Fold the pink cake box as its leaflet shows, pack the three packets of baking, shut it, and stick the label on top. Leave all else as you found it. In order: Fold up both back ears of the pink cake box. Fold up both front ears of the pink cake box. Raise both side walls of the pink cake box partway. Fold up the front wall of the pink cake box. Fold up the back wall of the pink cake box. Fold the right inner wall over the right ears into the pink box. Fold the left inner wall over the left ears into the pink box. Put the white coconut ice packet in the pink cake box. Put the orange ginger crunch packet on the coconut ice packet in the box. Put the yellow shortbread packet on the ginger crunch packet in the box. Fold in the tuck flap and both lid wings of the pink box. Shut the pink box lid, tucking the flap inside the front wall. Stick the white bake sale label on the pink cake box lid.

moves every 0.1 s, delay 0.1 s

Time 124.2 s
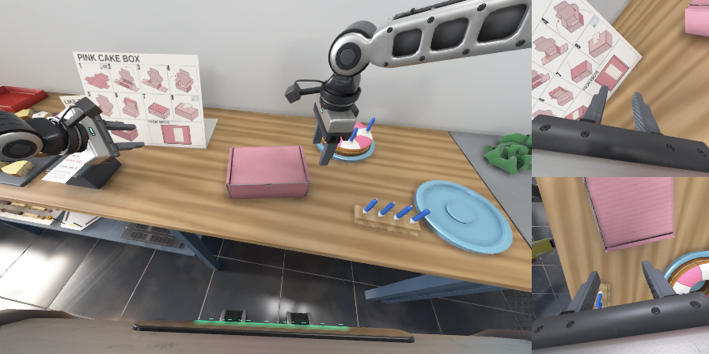C552 R540577329500600500495500600066e595499289 L415576343524560576536567435038e373527237 E502552

R551490504499500500497e529502477 L458501485509505513500
R550490504e526504478 L457504481507505511500
R545491504500500499500e521503480 L457505479506504509500e504500469
R527495502 L460506478505503508500e505507470
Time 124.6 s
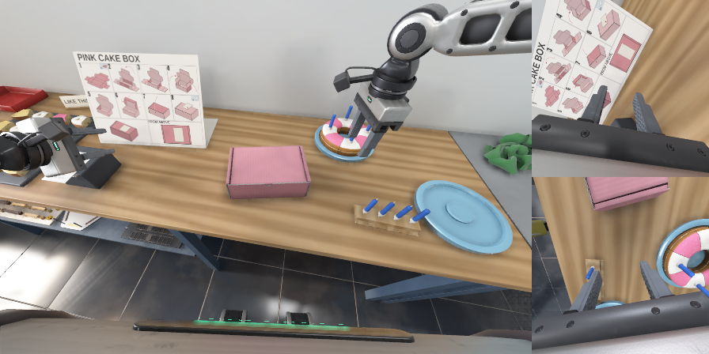C552 R562572331499600499495501600060e608500279 L398576337519554582518580443041e374525225 E502552

R509498501e504502496 L462508478504502507500e506515471
Re500499501 L461509477504502506503
R499500500 L459508475504503506500
L458509473504504507500
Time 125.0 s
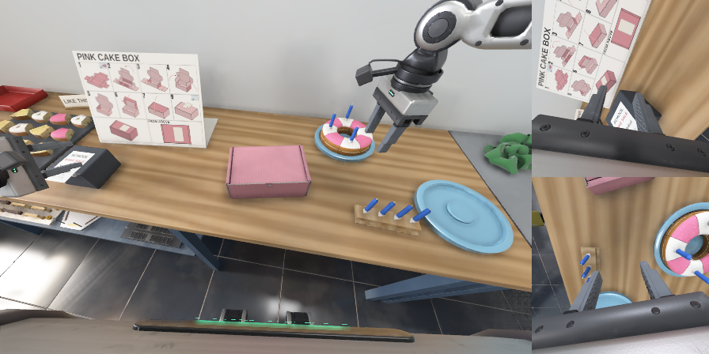C552 R569570332500600500495500600060e612500276 L381579328516550585509585448044e377531212 E502552

L457510473505504507500
L457510473505503507500
L457509473505503507500
L466507478504502506500
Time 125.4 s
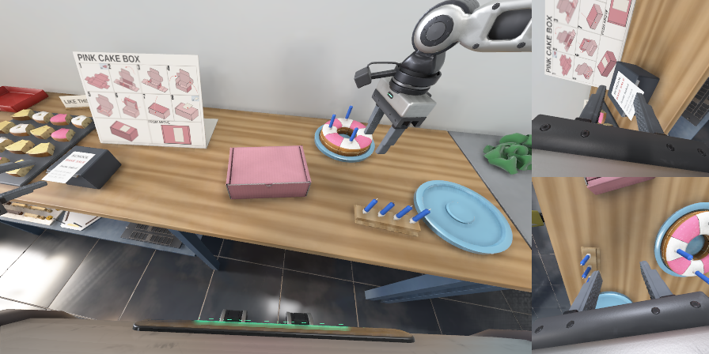C552 R569571332500600499495501600060e612501276 L362583316516546587498589454044e383546203 E502552

L483504489
hold
hold
hold
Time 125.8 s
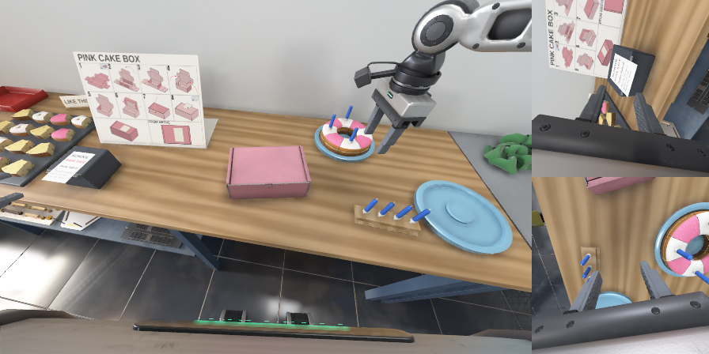C552 R569571332500600499495501600060e612501276 L354585310515543589493590457044e385551202 E502552

hold
L500499501
L499499501
hold
hold
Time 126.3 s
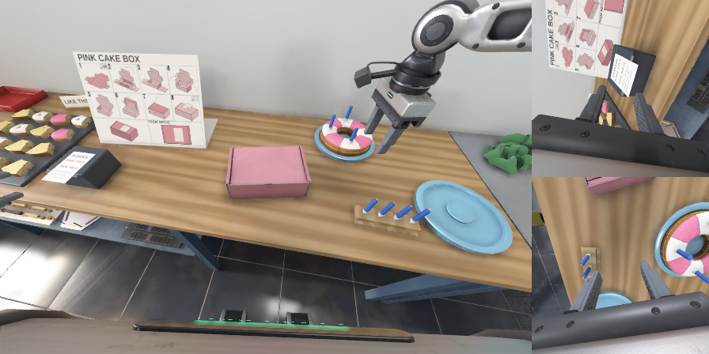C552 R568571332500600499495501600060e611501276 L353585310515544589493590457044e385551202 E502552

hold
L502513508502500500494e503515507
L504526516503500499488e507531516
L504527521504500499500e510538521
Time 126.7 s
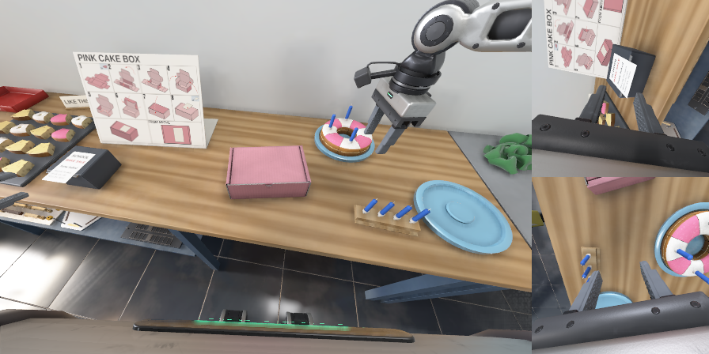C552 R568571332500600499495501600060e611501276 L354588313515542589493591459032e385553203 E502552

L504520523504500499494e509531522
L505512526503500500500e505522524
L505505528e500511523
L503501519e498504514
